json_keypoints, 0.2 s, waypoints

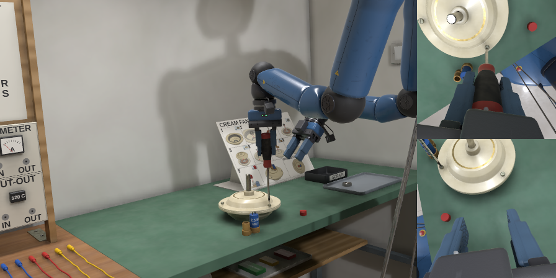R 469 -214 166, 33 58 -74, 87 -50 0, 50. L 471 -10 216, 0 0 -100, -92 -39 0, 30. Base. Camera -78 1168 438, 53 -84 -14, -85 -53 -6
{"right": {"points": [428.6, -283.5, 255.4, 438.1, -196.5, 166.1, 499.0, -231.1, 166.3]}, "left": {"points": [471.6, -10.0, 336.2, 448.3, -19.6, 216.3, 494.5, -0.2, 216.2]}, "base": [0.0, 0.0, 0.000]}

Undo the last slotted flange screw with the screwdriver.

{"right": {"points": [428.5, -283.7, 255.2, 438.0, -196.5, 166.2, 498.9, -231.2, 166.3]}, "left": {"points": [471.9, -10.0, 336.9, 462.4, -13.9, 216.9, 480.8, -6.1, 216.9]}, "base": [0.0, -0.1, 0.000]}
